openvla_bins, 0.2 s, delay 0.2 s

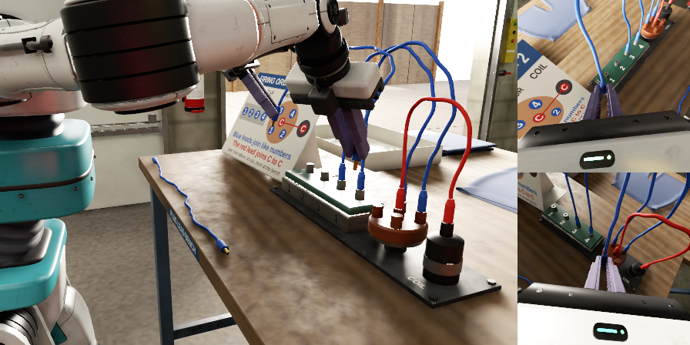R 160 -39 746, 38 62 69, 79 17 -59, 13. L 36 -152 1126, 58 81 3, -34 27 -90, 13. Base. Camera 380, 0 -96 -28

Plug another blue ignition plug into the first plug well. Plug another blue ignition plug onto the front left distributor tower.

142 141 144 143 142 117 1 150 148 123 122 125 106 0 128 128 128
